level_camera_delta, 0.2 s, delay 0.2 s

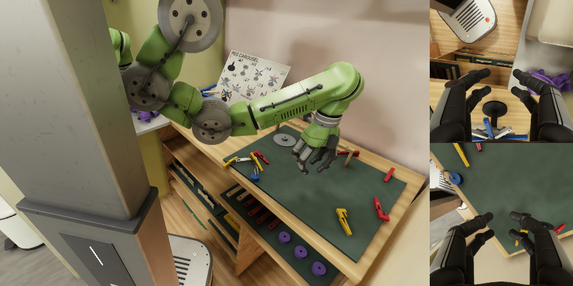R 284 425 461, 0 100 0, 98 0 19, 27, tips 18 -21 146, 18 21 147, -18 21 146, -18 -22 146. L -320 402 807, 7 99 8, -70 -1 71, 38, tips 18 27 147, 18 -27 147, -18 -27 147, -18 27 147. Base. Camera 558, 0 60 80, 100 0 0

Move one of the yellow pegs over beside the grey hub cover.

R496498501500500500499t500500500i500500500m500500500r500500500 L496501501500500499500t500500500i500500500m500500500r500500500 B486566616
